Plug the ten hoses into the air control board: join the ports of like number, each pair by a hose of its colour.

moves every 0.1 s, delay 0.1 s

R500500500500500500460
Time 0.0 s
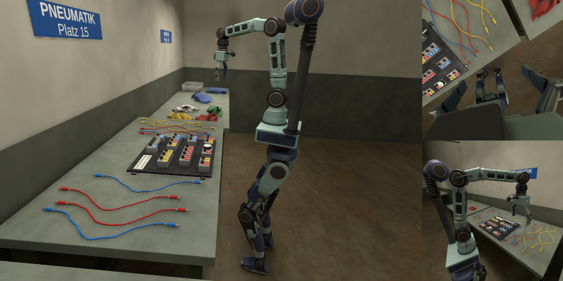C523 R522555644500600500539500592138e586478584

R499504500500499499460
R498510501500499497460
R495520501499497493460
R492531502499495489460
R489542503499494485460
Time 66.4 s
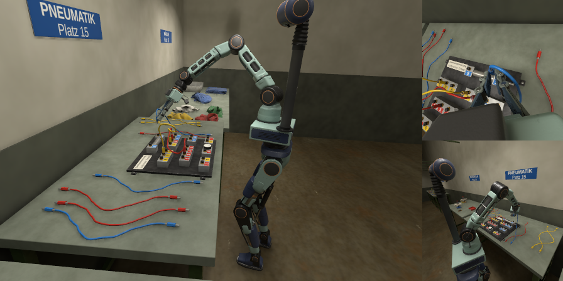C523 R432605578450577461447508584012e540503618

R500521500507486507500
R500519501504491504500
R500516500502496502500
R500511500
R500507500501500500500
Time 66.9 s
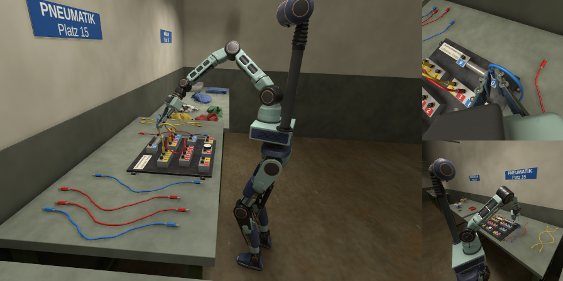C523 R432614578451576459435499576012e537509623

hold
hold
hold
R501502500499500501500
R501505500
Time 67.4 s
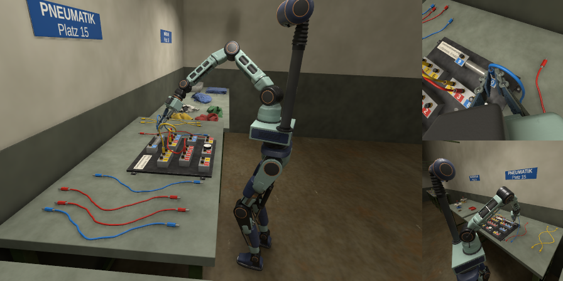C523 R432616578450576459435498576012e536511624

R500507500
R500508500
R500507500
R500506500
R500506500
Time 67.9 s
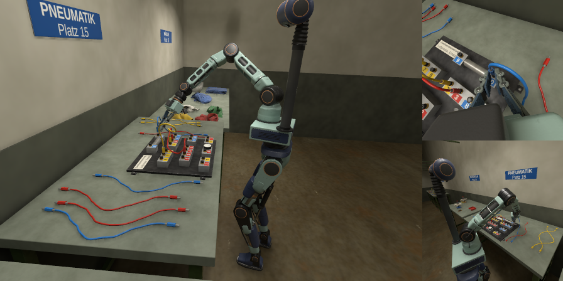C523 R432619578450576459435498576012e535513625

R500505500
R500505499
R500505499501499499500
hold
hold
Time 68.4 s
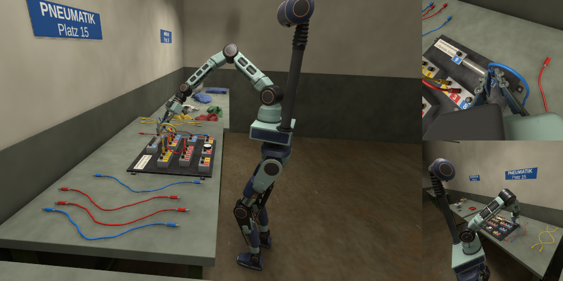C523 R432620578450576459434498575012e534514625

R500508499
R500512499
R500514499501500498500
R500516499
R500518499
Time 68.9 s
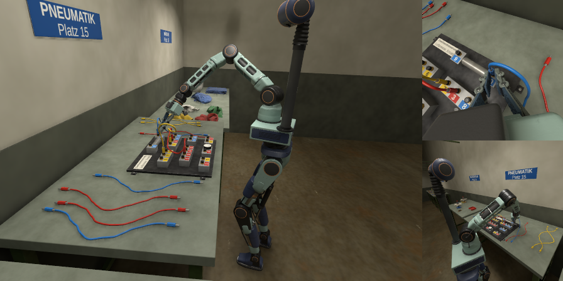C523 R432622578450576459434497575012e533515626

R500520499501500497500
R500519499
R500518499502500497500
hold
R500517499
R500510499501500498500
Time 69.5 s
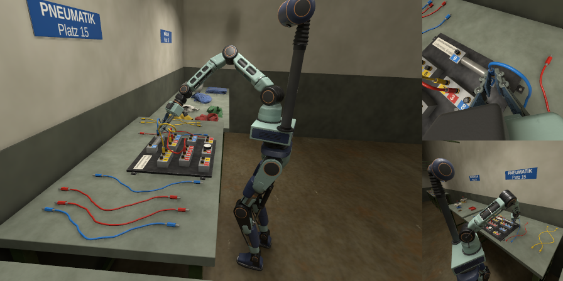C523 R432623578449576459434497575012e533516627

R501503499500500499500
R501499499
R501496499500500499500
hold
hold
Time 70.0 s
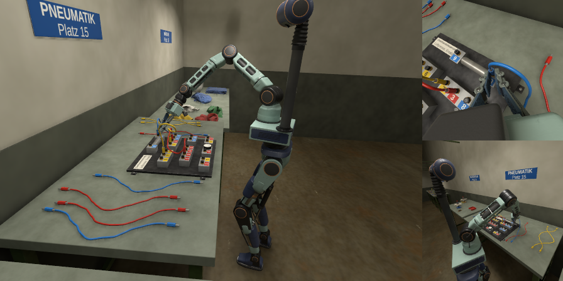C523 R432623578450576459435498576012e533515626

R501496500499500501516
hold
R501497500
hold
hold
